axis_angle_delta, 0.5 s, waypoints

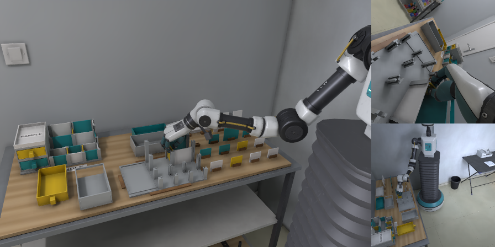R 603 -320 90, 21 -33 -92, 91 42 5, 0, tips 15 40 124, 24 54 126, 6 54 125, -10 43 56, -22 41 51. Base. Camera 535 656 692, 1 -90 -44, -100 -3 3

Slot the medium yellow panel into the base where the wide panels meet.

position: 0.0 0.0 -0.5; gripper: 0.7; thumb: 0.0 -0.5 0.0; index: 0.0 0.5 0.0; middle: 0.0 0.4 0.0; ring: 0.0 0.0 0.0; little: 0.1 -0.1 0.1
base: 0.0 0.0 0.0
